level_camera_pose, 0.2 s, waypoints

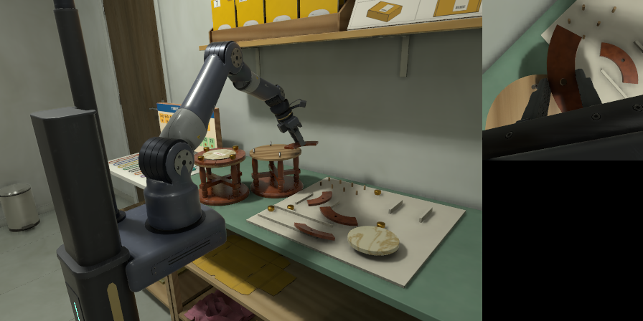R 214 369 1350, 45 88 14, 31 0 -95, 38. Base. Camera 583, -2 31 95, 100 7 0
R553592587545588514531500405038 B500500500

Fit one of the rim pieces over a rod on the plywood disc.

R543590600545588512524500403028 B500500501
